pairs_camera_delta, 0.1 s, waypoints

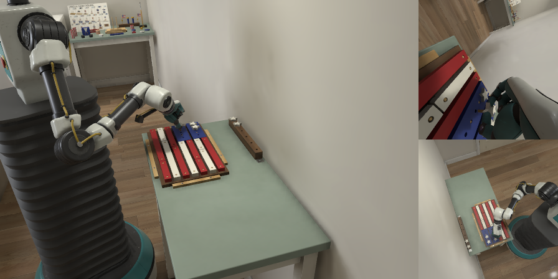R -114 -52 1344, 51 65 56, -30 -48 82, 5, tips 18 34 106, 18 61 108, 6 46 62, -10 43 56, -22 43 50. Base. Camera 663, -4 -87 -49

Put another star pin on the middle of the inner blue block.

position x=+2 y=+3 z=+3 rotation rx=-1.4 ry=-0.8 rz=-1.8 grip=-5 thumb thumb_x=+2 thumb_y=+25 thumb_z=-17 index index_x=+6 index_y=-25 index_z=-20 middle middle_x=+0 middle_y=+0 middle_z=+0 ring ring_x=+0 ring_y=-1 ring_z=+0 little little_x=+0 little_y=+0 little_z=+0 | base forward=-1 left=+0 turn_left=+0.0
